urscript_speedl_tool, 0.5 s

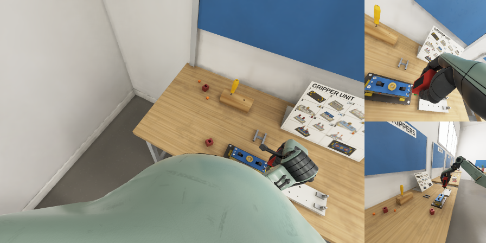R 402 719 248, 0 100 1, 72 -1 69, 35, tips 13 26 148, 31 78 150, 10 83 150, -14 52 67. Base. Camera 942, 0 86 51, 100 0 0

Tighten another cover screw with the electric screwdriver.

speedl(in_tool([0.002, 0.000, -0.013, 0.00, -0.01, -0.09]), a=5)
rq_move(211)
set_thumb([0.006, 0.001, -0.001])
set_index([0.000, 0.000, 0.000])
set_middle([0.000, 0.000, 0.000])
set_ring([0.000, 0.000, 0.000])
set_base([0.000, 0.000, 0.000])
